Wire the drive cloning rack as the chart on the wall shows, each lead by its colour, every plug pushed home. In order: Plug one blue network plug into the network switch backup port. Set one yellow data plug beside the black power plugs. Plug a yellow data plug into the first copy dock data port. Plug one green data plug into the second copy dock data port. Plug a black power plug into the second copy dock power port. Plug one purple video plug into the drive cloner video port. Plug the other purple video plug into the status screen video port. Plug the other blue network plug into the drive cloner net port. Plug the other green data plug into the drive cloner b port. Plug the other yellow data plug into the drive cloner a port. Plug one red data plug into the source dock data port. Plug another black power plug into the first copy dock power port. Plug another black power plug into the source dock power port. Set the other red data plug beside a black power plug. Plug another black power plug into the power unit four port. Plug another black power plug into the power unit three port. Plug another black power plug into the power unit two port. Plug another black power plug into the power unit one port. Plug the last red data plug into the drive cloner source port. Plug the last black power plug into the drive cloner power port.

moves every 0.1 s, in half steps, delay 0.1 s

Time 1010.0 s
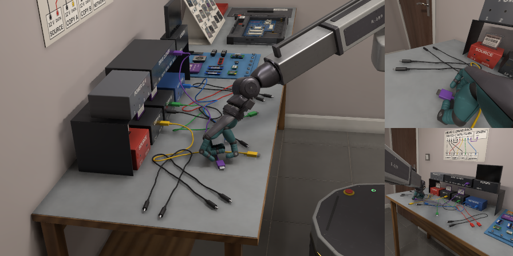C527 R509689567512588453402504482015t517524604i517571605m506536586r492532578l482532570e550638609

R499512502
hold
Ri499501501
hold
Rt500502500i499500501
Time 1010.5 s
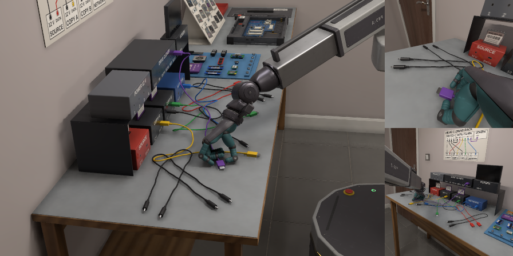C527 R508692566512587453402504482014t517524604i518571604m506536586r492532578l482532570e550640609

Rt500505500i500497501
hold
Rt500504500i500496501
hold
Rt500502500i500496500
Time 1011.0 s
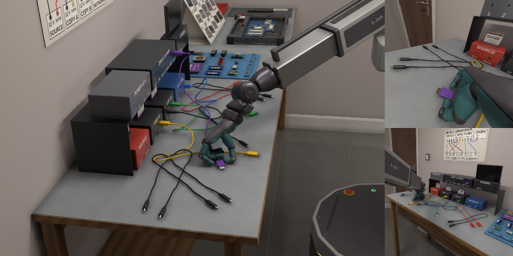C527 R508692566512587453402504482009t517528604i518570605m506536586r492532578l482532570e550640609

Rt500502500i500496500
Rt500502500i500496500
Rt500502500i500496500
Rt500502500i500496500
Rt500502500i500496500
